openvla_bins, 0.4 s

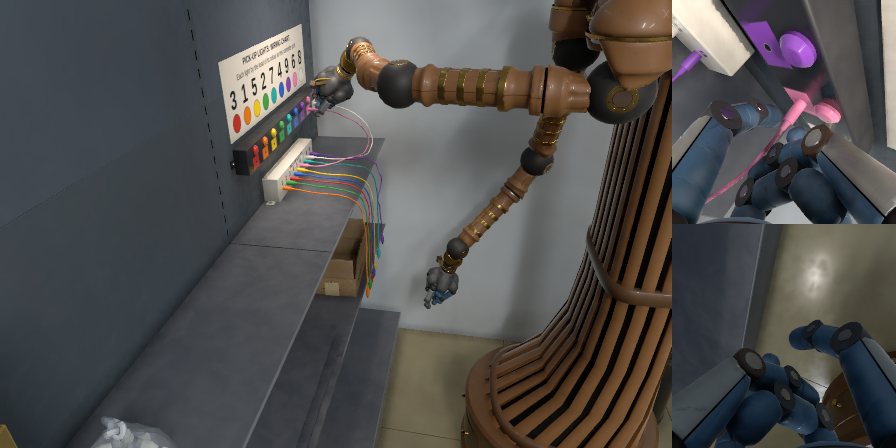R 385 318 2003, -24 81 54, 70 53 -48, 0, tips 0 28 137, 20 1 179, 0 -25 92, -20 0 178. L -62 -401 1727, -47 44 76, -87 -40 -31, 0, tips 0 -29 135, 17 0 179, 0 27 88, -17 0 179. Base. Camera 1641, -5 -88 -48

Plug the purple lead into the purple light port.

128 128 128 128 128 128 0 128 128 128 128 128 128 128 128 128 128 128 128 159 116 113 128 128 128 0 128 128 128 128 128 128 128 128 128 128 128 128 128 128 128
